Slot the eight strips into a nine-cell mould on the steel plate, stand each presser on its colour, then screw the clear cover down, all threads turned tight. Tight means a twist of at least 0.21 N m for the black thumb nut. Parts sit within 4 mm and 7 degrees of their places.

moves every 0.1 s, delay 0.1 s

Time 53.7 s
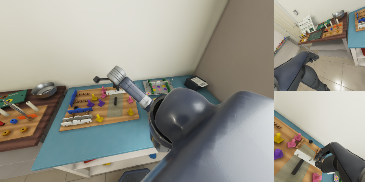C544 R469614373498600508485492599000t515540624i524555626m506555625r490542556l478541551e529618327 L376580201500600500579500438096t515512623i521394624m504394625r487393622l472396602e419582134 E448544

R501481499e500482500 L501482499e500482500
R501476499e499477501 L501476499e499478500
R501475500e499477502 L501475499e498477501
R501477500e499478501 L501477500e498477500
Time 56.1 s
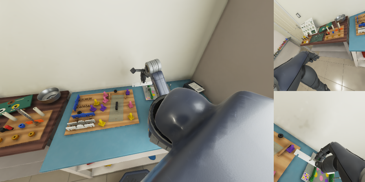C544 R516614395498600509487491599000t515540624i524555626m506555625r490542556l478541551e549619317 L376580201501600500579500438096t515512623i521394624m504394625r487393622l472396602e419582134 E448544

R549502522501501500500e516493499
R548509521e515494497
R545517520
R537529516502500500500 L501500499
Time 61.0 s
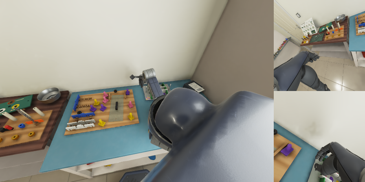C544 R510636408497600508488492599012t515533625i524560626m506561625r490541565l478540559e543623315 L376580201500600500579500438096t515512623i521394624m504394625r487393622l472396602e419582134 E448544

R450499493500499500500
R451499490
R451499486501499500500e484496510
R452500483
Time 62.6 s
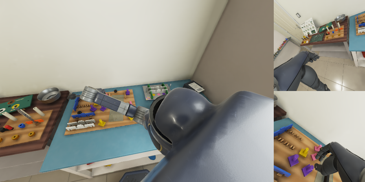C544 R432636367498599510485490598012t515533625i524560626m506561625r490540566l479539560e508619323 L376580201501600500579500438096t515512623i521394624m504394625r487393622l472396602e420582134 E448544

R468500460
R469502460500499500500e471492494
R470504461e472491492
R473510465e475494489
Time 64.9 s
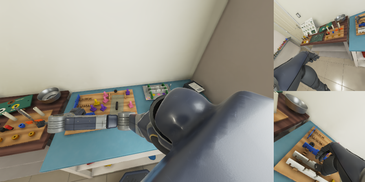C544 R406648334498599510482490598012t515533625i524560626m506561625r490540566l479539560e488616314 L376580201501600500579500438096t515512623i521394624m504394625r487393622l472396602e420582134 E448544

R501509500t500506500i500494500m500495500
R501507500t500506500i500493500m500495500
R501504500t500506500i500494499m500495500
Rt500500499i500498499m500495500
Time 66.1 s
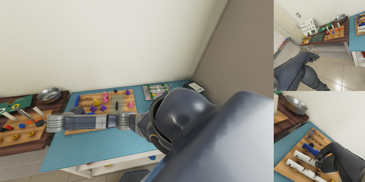C544 R406644334498599510482490598000t514540624i524554626m506555625r490540561l479539555e488616314 L376580201501600500579500438096t515512623i521394624m504394625r487393622l472396602e420582134 E448544

R517460517e503489517
R527470526500501500500r500501497l500501498
R535482534
R538492537
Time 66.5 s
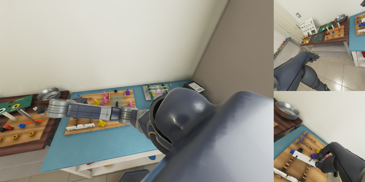C544 R414629343498599510483490598000t514540624i524554626m507555625r490540558l479540552e490613321 L376580201501600500579500438096t515512623i521394624m504394625r487393622l472396602e420582134 E448544

R539497538
R539499538t503518493r500501499l500501499e532507508
R538500537e531505507
R538500537500501500500
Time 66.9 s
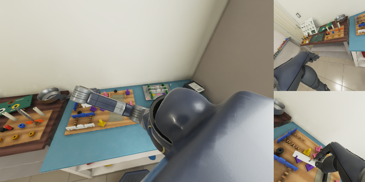C544 R431627360498599510483490598000t514540624i524554626m507555625r490541557l478541551e504617324 L376580201501600500579500438096t515512623i521394624m504394625r487393622l472396602e420582134 E448544

R538500538r499502499l500501500
R539500537
R539499536
R540499535501501500500e524501501
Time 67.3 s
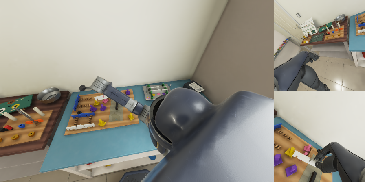C544 R448628376498600510484490598000t514540624i524554626m507555625r490543556l478542551e516619324 L376580201501600500579500438096t515512623i521394624m504394625r487393622l472396602e420582134 E448544

R541500534e524500501
R542499533
R543499532500501500500
R544500530
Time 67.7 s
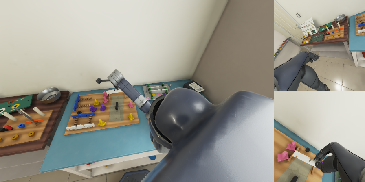C544 R466627391498599510485489598000t514540624i524554626m507555625r490543556l478542551e527620324 L376580201501600500579500438096t515512623i521394624m504394625r487393622l472396602e420582134 E448544

R545500529
R546499527e520497500
R547499526e520495500
R548499524500501500500e517496499
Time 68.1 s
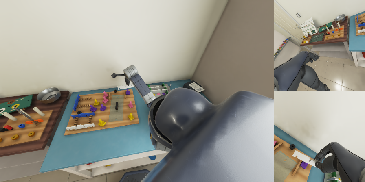C544 R485627404498599510486490598000t514540624i524554626m507555625r490543556l478542551e535620323 L376580201501600500579500438096t515512623i521394624m504394625r487393622l472396602e420582134 E448544

R548499523e516496500
R548499521501501500500e516495500
R549500520e516494500
R550500520t504518493
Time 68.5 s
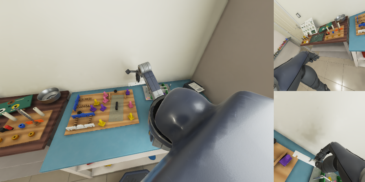C544 R504628413498599510487490599000t514540624i524554626m507555625r490543556l478542551e542618323 L376580201501600500579500438096t515512623i521394624m504394625r487393622l472396602e419582134 E448544

R550499520
R549499520500501500500
R549501520
R548505519
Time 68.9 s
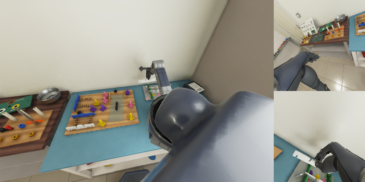C544 R526628422498599510487490599000t515540624i524554626m507555625r490543556l478542551e549614324 L376580201500600500579500438096t515512623i521394624m504394625r487393622l472396602e419582134 E448544

R546510518
R537518514
R525524509501501500500
R513522504e503501498
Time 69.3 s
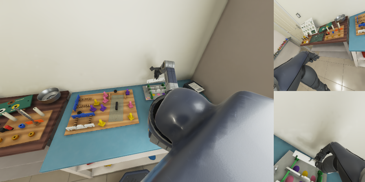C544 R546635431498599510488490599000t515540624i524554626m507555625r489543556l478542551e553610326 L376580201500600500579500438096t515512623i521394624m504394625r487393622l472396602e419582134 E448544

R504516501e502502498
R500508499
hold
R500499499
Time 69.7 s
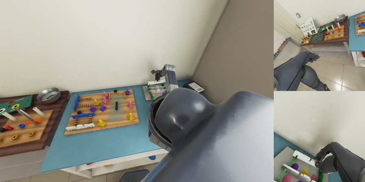C544 R548641432498599510488489599000t515540624i524554626m507555625r490543556l478542551e553610325 L376580201500600500579500438096t515512623i521394624m504394625r487393622l472396602e419582134 E448544

hold
hold
R500501498499504502500
R500503498498507503500
R500504498499506502500
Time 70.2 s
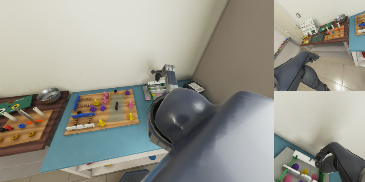C544 R548641431497599510492490599000t515540624i524554626m507555625r489543556l478542551e553611325 L376580201500600500579500438096t515512623i521394624m504394625r487393622l472396602e419582134 E448544

R500504499
R500506499500500500500
R500508499
R501509499
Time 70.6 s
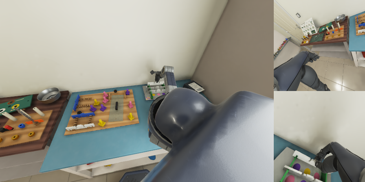C544 R548644431496600509496491599000t515540624i524554626m507555625r489543556l478542551e552612325 L376580201500600500579500438096t515512623i521394624m504394625r487393622l472396602e419582134 E448544

R501508499
R500507499
R500505499
R501503499
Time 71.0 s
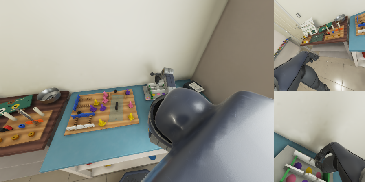C544 R548648431496600509496491599000t515540624i524554626m507555625r489543556l478542551e551612324 L376580201500600500579500438096t515512623i521394624m504394625r487393622l472396602e419582134 E448544

hold
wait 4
R499499499
hold
R500499498
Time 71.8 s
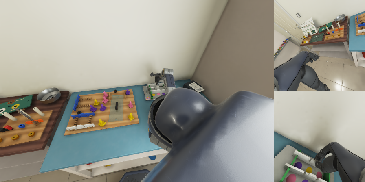C544 R548648431496600509496491599000t515540624i524554626m507555625r489543556l478542551e551613324 L376580201500600500579500438096t515512623i521394624m504394625r487393622l472396602e419582134 E448544

hold
hold
hold
R500502500
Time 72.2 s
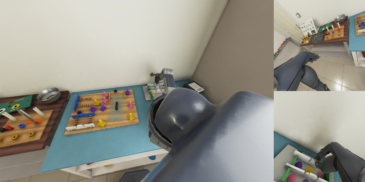C544 R548648431496600509496491599000t515540624i524554626m507555625r489543556l478542551e551613324 L376580201500600500579500438096t515512623i521394624m504394625r487393622l472396602e419582134 E448544

R500505500t503514495i498492497m499494497
R500506499t501505499i499497499m500498499
R501505499t500499500i500501500m500501500
R501503499t500498500i500502500m500502500
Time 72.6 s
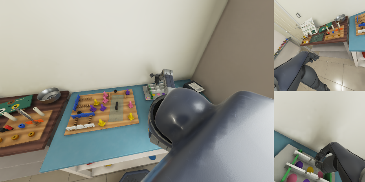C544 R548650431496600509496491599001t515539625i524554626m507555625r489543556l478542551e551613324 L376580201500600500579500438096t515512623i521394624m504394625r487393622l472396602e419582134 E448544

Rt500497500i500503500m500503500
Rt500496500i500504500m500504500
R500498499i500506500m500504500r500498503l501498503
R500491499i500504499m500502500r500498506l500499503
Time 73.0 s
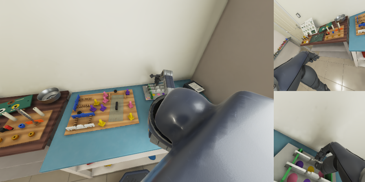C544 R548651431496600509496491599007t514535625i524557626m507559625r490543556l478542551e551613324 L376580201500600500579500438096t515512623i521394624m504394625r487393622l472396602e419582134 E448544

R499483499m499500500r500499504l500499504
R494472496r500500502
R485466492500499499500r500500502
R472469486499499498500l501498503
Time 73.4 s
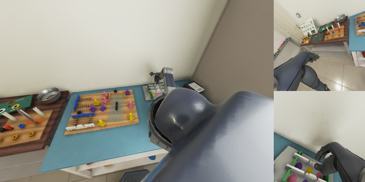C544 R547646431496600509496491599012t514534625i524561625m506561625r490541561l478541555e551613324 L376580201500600500579500438096t515512623i521394624m504394625r487393622l472396602e419582134 E448544

R459478480499499498500r500500502l501498503e494506497
R453488478499499498500r500500502l501499503e491509494
R452495477499499498500i500499500r500500502e488511494
R452499477499499498500r500500502e486510495
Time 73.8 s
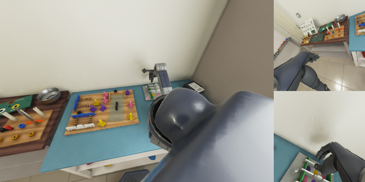C544 R530634423499600508494492599012t514533625i524561625m506560625r490541564l478539558e549615323 L376580201500600500579500438096t515512623i521394624m504394625r487393622l472396602e419582134 E448544

R452500477499499498500e485509496
R451499477499499498500r500499501e485507498
R451499476499499498500e484505500
R452500476499499498500e484504501
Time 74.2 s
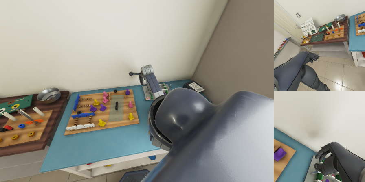C544 R509634413502600507493493599012t514533625i524560625m506560625r490541566l479539559e542619321 L376580201500600500579500438096t515512623i521394624m504394625r487393622l472396602e419582134 E448544

R453500475499498498500e484503502
R454499474e483502503
R455499473499499498500e482500504
R456500471499499498500e481499504
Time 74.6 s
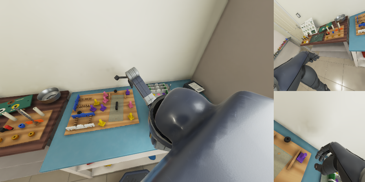C544 R488634402505600507490494599012t514533625i524560625m506560625r490540566l479539559e535621321 L376580201500600500579500438096t515512623i521394624m504394625r487393622l472396602e419582134 E448544

R456500470500499498500e480499504
R457500468500499498500e479498505
R458499467499499498500
R459499466499499498500
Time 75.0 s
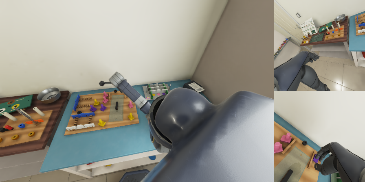C544 R468634389509599506489494599012t514533625i524560625m506560625r490540566l479539559e526621323 L376580201501600500579500438096t515512623i521394624m504394625r487393622l472396602e420582134 E448544

R461500465499499498500
R462500463499499498500
R463500462499499498500e473493503
R464500462499499498500e472492503
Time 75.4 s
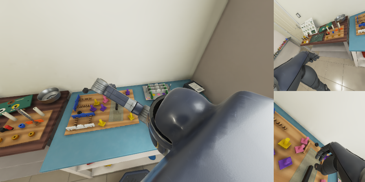C544 R450634373512599505487496599012t514533625i524560625m506560625r490540566l479539559e515619324 L376580201500600500579500438096t515512623i521394624m504394625r487393622l472396602e420582134 E448544

R464499461499498498500e469492500
R464499460499498498500e467492497
R464499461500499498500e465490495
R464500461500499498500e464489492
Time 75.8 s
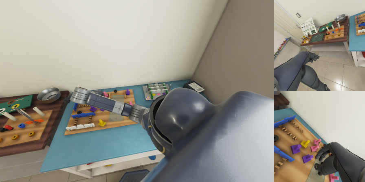C544 R434634356515599505485497599012t514533625i524560625m506560625r490540566l479539559e502616324 L376580201500600500579500438096t515512623i521394624m504394625r487393622l472396602e420582134 E448544

R465500461499499498500e464488489
R465503461e465488486
R466507463499499499500
R471515468499499498500
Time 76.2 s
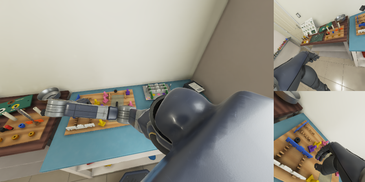C544 R417635338518598505484498599012t514533625i524560625m506560625r490540566l479539559e486611320 L376580201501600500579500438096t515512623i521394624m504394625r487393622l472396602e420582134 E448544

R477521474
R487521485499499500500
R496517494
R500509499
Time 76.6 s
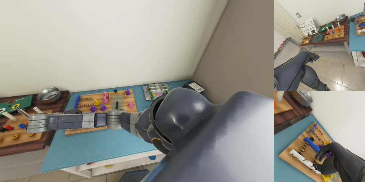C544 R407643327521598504483500599012t514533625i524560625m506560625r490540566l479539559e477609312 L376580201501600500579500438096t515512623i521394624m504394625r487393622l472396602e420582135 E448544

hold
R501500500500500500500
hold
hold
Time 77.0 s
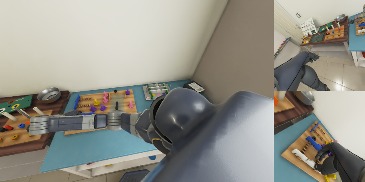C544 R406645327521598504483500598012t514533625i524560625m506560625r490540566l479539559e477609311 L376580201500600500579500438096t515512623i521394624m504394625r487393622l472396602e420582134 E448544

R502499501
hold
R502502501
R502508501
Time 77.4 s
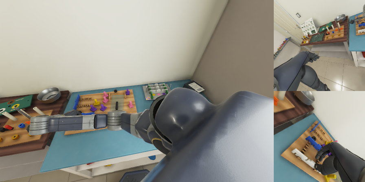C544 R406645327521598504483500598012t514533625i524560625m506560625r490540566l479539559e477609312 L376580201501600500579500438096t515512623i521394624m504394625r487393622l472396602e420582134 E448544

R502511501
R502511501
R501510500t501507499i500495500m500495500
R501509500
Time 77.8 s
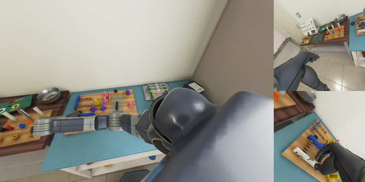C544 R407650327521598503483500598011t514534625i524560625m506560625r490540566l479539559e478611311 L376580201501600500579500438096t515512623i521394624m504394625r487393622l472396602e420582134 E448544

R501506500t500506500i500495500m500495500
Rt500500501i499495500m500495500
Rt501505498i499498499m500498499
Rt502513495i498496498m500496498r500500497l500501498
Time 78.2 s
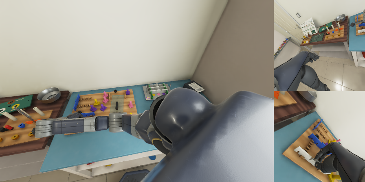C544 R407652327521598504483500598002t515537625i524554626m506554626r490540566l479539559e478611310 L376580201501600500579500438096t515512623i521394624m504394625r487393622l472396602e420582134 E448544

Rt502519492i498494497m500495496l501500497
Rt502516493r500500497l501501497
Rt502516494i499491497m499492496r500500497l501501498
R502500501l501500498
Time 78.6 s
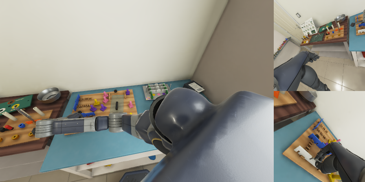C544 R407652327521598504483500598000t515540624i523555625m507556625r490540563l479540556e478611310 L376580201501600500579500438096t515512623i521394624m504394625r487393622l472396602e420582134 E448544

Rr500500497l500500498
hold
Ri498492497r500501497l500500498
hold
R502499500r500501498l500501498
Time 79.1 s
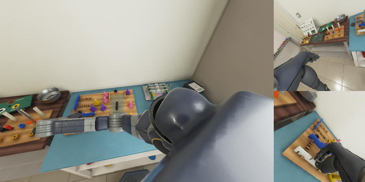C544 R407652327521598504483500598000t515540624i524555625m506555625r490540559l479540553e479611310 L376580201501600500579500438096t515512623i521394624m504394625r487393622l472396602e420582134 E448544

R502494500
R501486501
R501475501r500501499l500501499
R502467501
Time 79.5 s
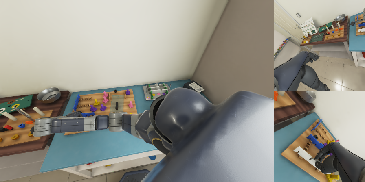C544 R407648327521598504483500598000t515540624i524555625m506555625r490541557l478541552e478611311 L376580201501600500579500438096t515512623i521394624m504394625r487393622l472396602e420582134 E448544

R506459505e496487512
R512456509r500501499e499487515
R516467511e503493513
R516482512
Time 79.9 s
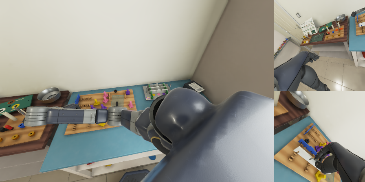C544 R410631330520598504483500598000t515540624i524555625m506555625r490542556l478542551e477606316 L376580201501600500579500438096t515512623i521394624m504394625r487393622l472396602e420582134 E448544

R514488511500500500500e506511492
R515489512e502522474
R521491515e505523474
R532494524501501500500e515518490
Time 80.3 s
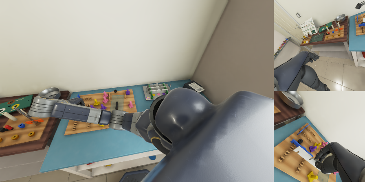C544 R417626335520598503483500598000t515540624i524555625m506555625r490543556l478542551e480611312 L376580201501600500579500438096t515512623i521394624m504394625r487393622l472396602e420582134 E448544

R539496532501501500500
R542498535
R542499534
R541500533500501500500
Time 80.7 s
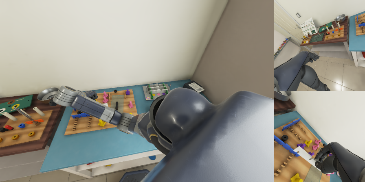C544 R433624349520598504484500599000t515540624i524555625m506555625r490543556l478542551e489618312 L376580201501600500579500438096t515512623i521394624m504394625r487393622l472396602e420582134 E448544

R541500532
R542500531
R543499531
R544499530500501499500
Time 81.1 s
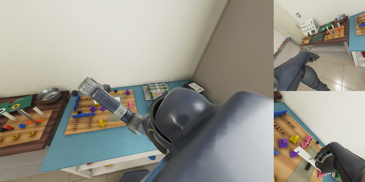C544 R451625363520598503484500599000t515540624i524555625m506555625r490543556l478542551e500623314 L376580201501600500579500438096t515512623i521394624m504394625r487393622l472396602e420582134 E448544

R545500528
R546500527e523506501
R547500525e522505500
R547499523501501500500e520504498
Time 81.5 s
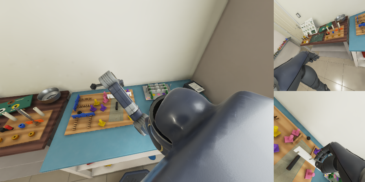C544 R471624376521598503485500599000t515540624i524555625m506555625r490543556l478542551e510625314 L376580201501600500579500438096t515512623i521394624m504394625r487393622l472396602e420582134 E448544

R548500521
R549499520
R549500519
R550500517
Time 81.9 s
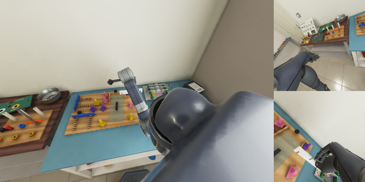C544 R492625385521598503486500599000t515540624i524555625m506555625r490543556l478542551e518627313 L376580201501600500579500438096t515512623i521394624m504394625r487393622l472396602e420582134 E448544

R551499515500501500500
R551499514
R551499514
R551500513
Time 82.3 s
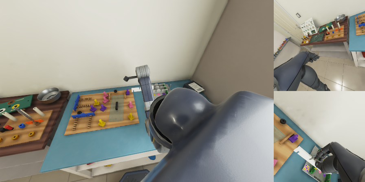C544 R514625392521598503487500599000t515540624i524555625m506555625r490543556l478542551e524628312 L376580201501600500579500438096t515512623i521394624m504394625r487393622l472396602e420582134 E448544

R551500513501501500500
R550502513
R549507513
R547515512e515499500
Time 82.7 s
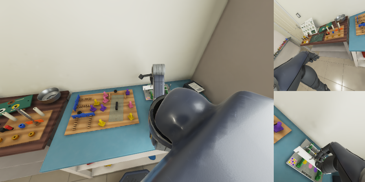C544 R534625397521598503487500599000t515540624i524555625m506555625r490543556l478542551e530626314 L376580201501600500579500438096t515512623i521394624m504394625r487393622l472396602e419582134 E448544

R539523510500501500500e512501496
R525528506
R513528503
R505522501
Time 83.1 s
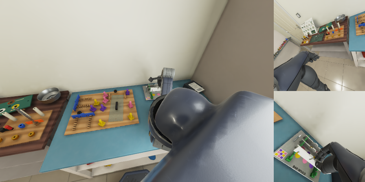C544 R551636402520598502488500599000t515540624i524555625m506555625r490543556l478542551e534627312 L376580201500600500579500438096t515512623i521394624m504394625r487393622l472396602e419582134 E448544

R501514499
Rm500493498
hold
R501499500
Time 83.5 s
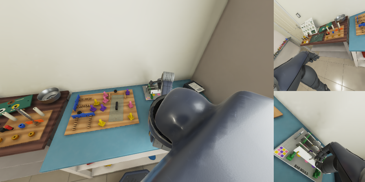C544 R552641402521598503488500599000t515540624i524555625m506555626r490543556l478542551e534628309 L376580201500600500579500438096t515512623i521394624m504394625r487393622l472396602e419582134 E448544

hold
R500500499502500499500m499492496
R499501497507501499500
R499500496510501499500
